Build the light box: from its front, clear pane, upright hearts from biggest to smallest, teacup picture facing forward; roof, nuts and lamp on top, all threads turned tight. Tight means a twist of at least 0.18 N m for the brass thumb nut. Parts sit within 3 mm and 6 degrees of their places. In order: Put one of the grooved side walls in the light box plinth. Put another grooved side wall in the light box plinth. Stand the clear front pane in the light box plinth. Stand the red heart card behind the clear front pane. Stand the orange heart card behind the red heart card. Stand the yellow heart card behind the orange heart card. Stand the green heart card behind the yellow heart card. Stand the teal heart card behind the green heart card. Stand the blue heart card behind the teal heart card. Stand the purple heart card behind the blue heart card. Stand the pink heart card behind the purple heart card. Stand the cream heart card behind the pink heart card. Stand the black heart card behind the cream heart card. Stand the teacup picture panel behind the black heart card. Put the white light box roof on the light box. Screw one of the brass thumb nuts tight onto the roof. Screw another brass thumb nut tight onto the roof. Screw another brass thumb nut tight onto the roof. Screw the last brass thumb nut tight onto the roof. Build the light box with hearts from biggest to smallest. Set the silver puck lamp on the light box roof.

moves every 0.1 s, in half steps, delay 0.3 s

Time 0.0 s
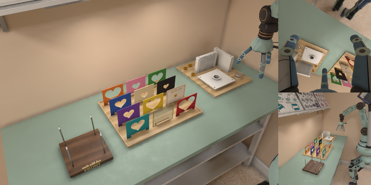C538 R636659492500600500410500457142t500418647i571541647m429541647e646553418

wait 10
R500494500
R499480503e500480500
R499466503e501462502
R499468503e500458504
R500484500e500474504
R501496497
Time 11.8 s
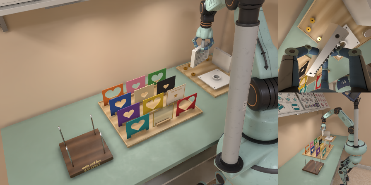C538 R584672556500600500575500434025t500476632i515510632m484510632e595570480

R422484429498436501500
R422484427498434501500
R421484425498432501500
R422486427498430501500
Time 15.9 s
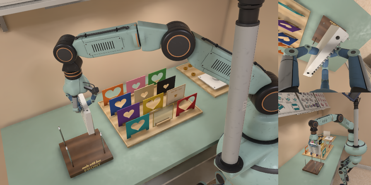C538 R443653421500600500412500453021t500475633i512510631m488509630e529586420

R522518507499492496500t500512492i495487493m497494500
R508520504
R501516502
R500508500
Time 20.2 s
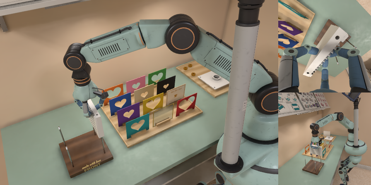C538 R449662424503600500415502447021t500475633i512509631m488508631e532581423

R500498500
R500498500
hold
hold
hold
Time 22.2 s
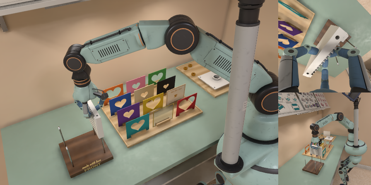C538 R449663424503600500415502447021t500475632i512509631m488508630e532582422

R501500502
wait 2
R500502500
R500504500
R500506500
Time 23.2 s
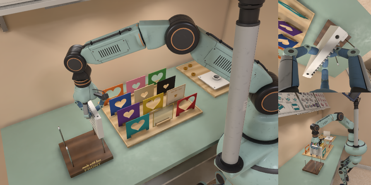C538 R449664424503600500415502447021t500475632i512509631m488508630e532582422

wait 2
R501500502
R501500504
R501502504
R499502503
R496502501
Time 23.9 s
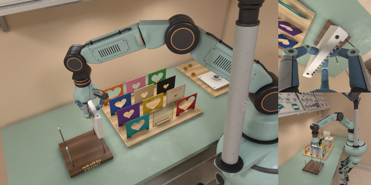C538 R449664424503600500415502447021t500475632i512509631m488508630e532582423

R497500499
R499500496
R502500495
R505500496
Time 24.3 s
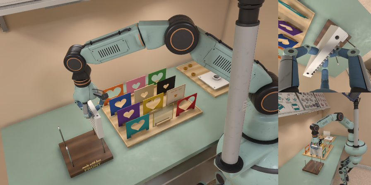C538 R449664424503600500415502447021t500475632i512509631m488508630e532582423

R504500500
R505502502
R501502502
R496500501
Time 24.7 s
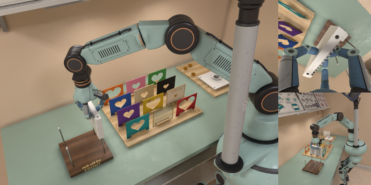C538 R450664423503600500415502447021t500475632i512509631m488508630e532582422

hold
R500500500
hold
hold
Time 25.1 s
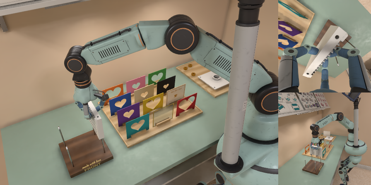C538 R449665424503600500415502447021t500475632i512509631m488508630e532582423

R500522500
R500548500
R500562500
R500564500
R502566499
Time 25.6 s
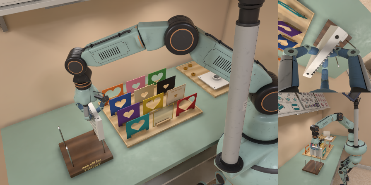C538 R449670424503600500415502447021t500475632i512509631m488508630e531584423

R502566499
R502556499
R502544499
R502532499
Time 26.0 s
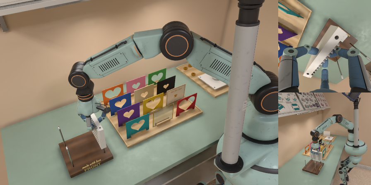C538 R449684424503600500415502447021t500475632i512509631m487508630e528589423

R502522499
R502512499
Ri497490495m498493499
hold
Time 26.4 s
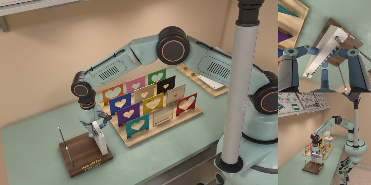C538 R449691424503600500415502447021t500475632i512509631m487508630e526592423

hold
Rt500510495i498492497m499495500
R502496499t500503498i499497499m500498500
Rt500499500i501500500m499500500
R502492499t500497500i503501500m497501500
R502468499t500495500i505502500m495502500
R505444502t500490502i516506500m486507500
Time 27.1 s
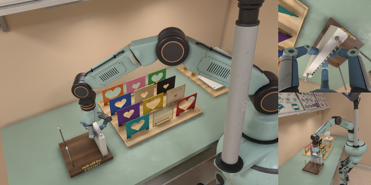C538 R449692424503600500415502447021t500475632i512509631m487509631e526592423

R516432513501506502500t500494501i517506501m485507501
R532434529500512500500t500499500i515505501m490505501
R556440552500520500500i505502501m496502501
R577454570500528500500i500500501m500500501
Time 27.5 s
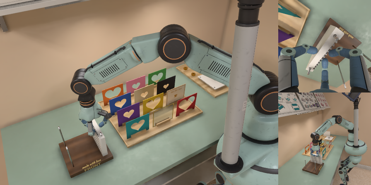C538 R450684424503600500415502448038t500467633i520513631m479513631e529586424

R592466581500536500500
R598480585499540498500i498499500
R598492587499544498500
R597498590500548500500
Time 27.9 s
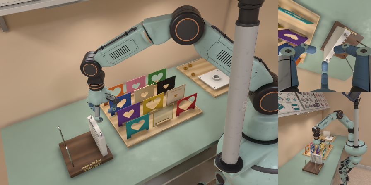C538 R464673436501600500407501463049t500468633i529517633m472516632e542571431

R597502588502550499500
R596504586501550497500
R598506587501552497500
R598506587500554500500
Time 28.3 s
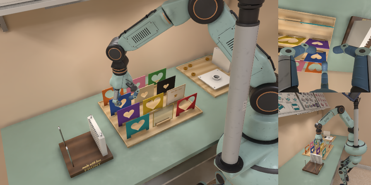C538 R483671453501600499400501492047t500468633i528516632m473516633e554563437

R598506587500556500500
R598506587501558497500
R596506586501558497500
R596506586502558499500
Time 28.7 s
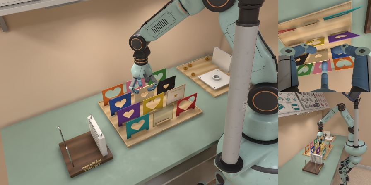C538 R507672474500600498407501537047t500468633i527516632m473516633e568556445

R598508585502558499500
R598508587501560497500
R596506586501560497500
R599506589502562499500
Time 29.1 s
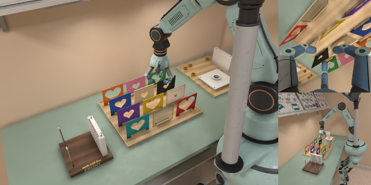C538 R525674490500600498427501569047t500468633i527516632m473516633e575555449

R598506587502560499500
R598506587501560497500
R596506586501558497500
R599506589501558497500
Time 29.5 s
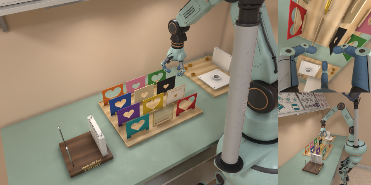C538 R549675511499600498471501596047t500468633i527516632m473516633e584556458

R598506587501556497500
R598506587501554497500
R596506586502552499500
R596506586504552499500
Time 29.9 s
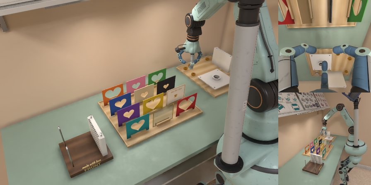C538 R571676530499600498515502599047t500468633i527516632m473516633e591561468

R598506585501550497500
R598508585501548497500
R598508587501546497500
R596506586502542499500
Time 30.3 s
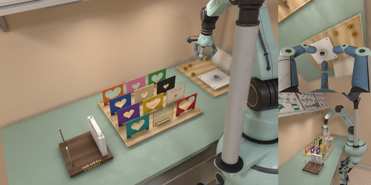C538 R589677547499600499549501587047t500468633i527516632m473516633e597566476

R595506584502538499500
R591508579501534497500
R572508563501526497500
R550504543502518499500
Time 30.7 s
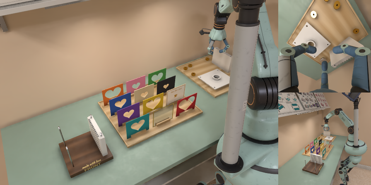C538 R610679566500600499576501565047t500468633i527516632m473516633e607579489

R525500523
R507500508502502499500
hold
hold
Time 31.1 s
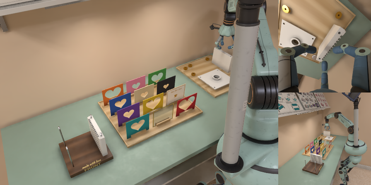C538 R627680580500600499588501548047t500468633i527516632m473516633e616595498

hold
hold
hold
R506520504
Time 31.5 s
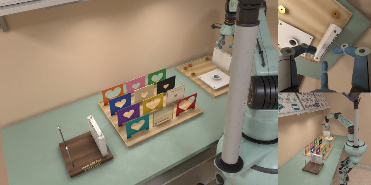C538 R628680581500600499588500548047t500468633i527516632m473516633e616595498

R514538508
R514544508
R508540504
R503536501503500501500
R500532500
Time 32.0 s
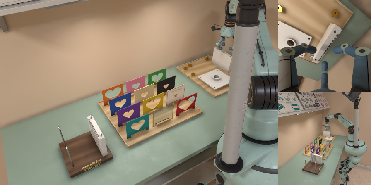C538 R629684581500600499588500548047t500468633i527516632m473516633e617598499

R500532500
R500528500
R500516500
hold
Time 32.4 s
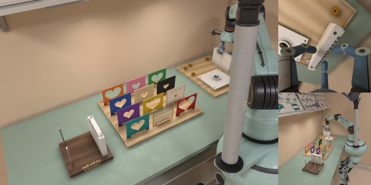C538 R630692582500600500588500548047t500468633i527516632m473516633e617602501

hold
hold
Rt500504500i496498500m504498500
hold
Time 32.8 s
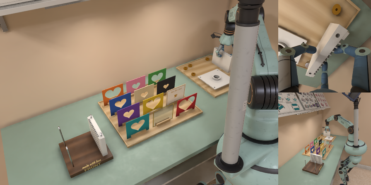C538 R630696582500600500588500548047t500468633i527516632m473516633e617603501

Ri496498500m504498500
Rt500505500i496498500m504497500
Rt500506500i496498500m504497500
Ri496497500m504497500
Rt500499500i496497500m504498500
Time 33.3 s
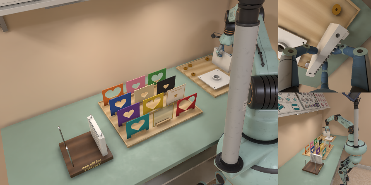C538 R630696582500600500588500548039t500472633i524514632m477514633e617603501

Ri496497500m500500499
Ri496497500m499500500
Ri496497500
Ri495497500
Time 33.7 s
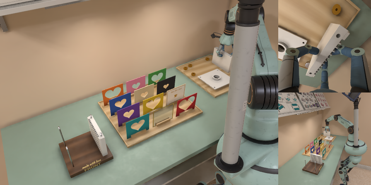C538 R630696582500600500588500548032t500475633i520512633m480512633e617603501

Rt500503499i498498498m502499499
Rt500507497i494496495m507496496
Rt500510495i490494492m512493493
Rt500510495i489493492m512493493
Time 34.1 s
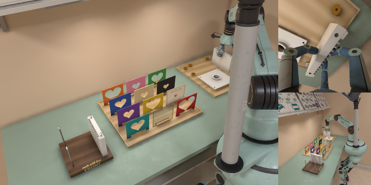C538 R630696582500600500588500548030t500473633i516510633m479512633e617603501

Ri490492493m507495496
Rt500509496
hold
Ri490491492m508495496
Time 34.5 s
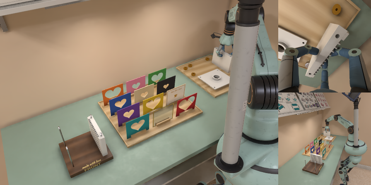C538 R630696582500600500588500548025t500476632i515510632m483510631e617603501

R500486500
R500464500
R492440495
R479424484
R460424468t500510495i489490491m509494494
R440434454
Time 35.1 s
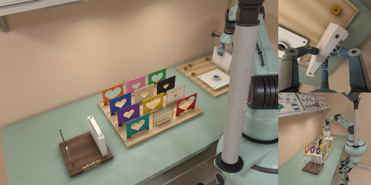C538 R630691582500600501588500548025t500476632i515510633m483510632e617599500

R425448442
R421462437
R419472436
R416478435
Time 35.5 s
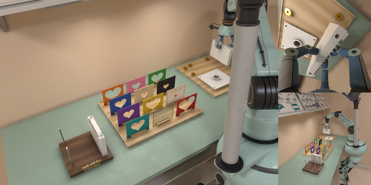C538 R619676574500600501588500548025t500476632i515510633m484510632e610582491

R413482432
R413486432
R413488432
R415488431
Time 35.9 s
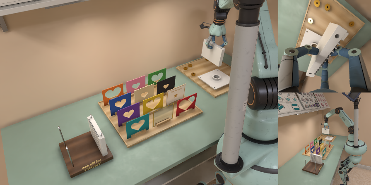C538 R604671562500600501588499548025t500476632i515510633m484510632e603572483

R415488431
R416488433
R416490435i489489490
R414490434
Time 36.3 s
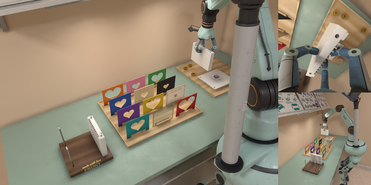C538 R583668545500600501588499548025t500476632i515510633m484510632e594561469

R413490432
R416488433
R416488433
R415490431
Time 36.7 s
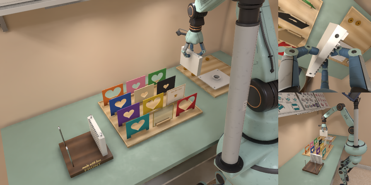C538 R564666530500600501588499548025t500476632i515510633m484510632e588556460

R415490431
R413490432
R416490433498502501500t500511494i489489490m508494495
R416490433
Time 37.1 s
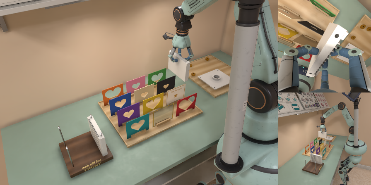C538 R546664515500600501588499548025t500476632i515510633m484510632e584554453

R413492432499500503500
R415492431
R416492433
R415492431
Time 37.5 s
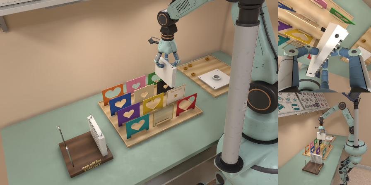C538 R527662501501600501588499547025t500476632i515510633m484510632e578553448

R416492433
R413490432
R415492431
R416492433i489488489m507494495
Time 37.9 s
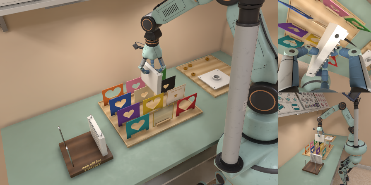C538 R509661486500600501588499547025t500476632i515510633m484510632e571555445

R416492433
R415492431
R416492433
R415490431
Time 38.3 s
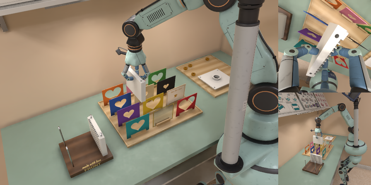C538 R490659471500600501588499547025t500476632i515510633m484510632e560559441

R416492433
R418492434m506495496
R416492433
R415492431
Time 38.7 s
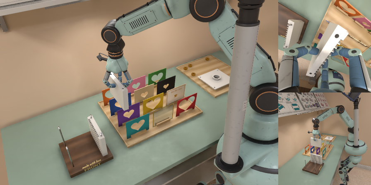C538 R472657456500600501588499547025t500476632i515510633m484510632e549566436

R424494439
R441496451
R463496469
R484498487
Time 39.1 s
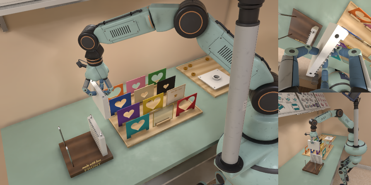C538 R455656444500600501588499547025t500476632i515510633m484510632e539575431

hold
hold
hold
B499502500
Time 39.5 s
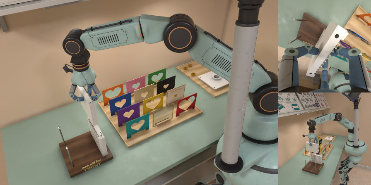C538 R446655436500600500588500547025t500476632i515510633m484510632e532583427

B497507500
B494515500
R497500497 B491522500
B489527500
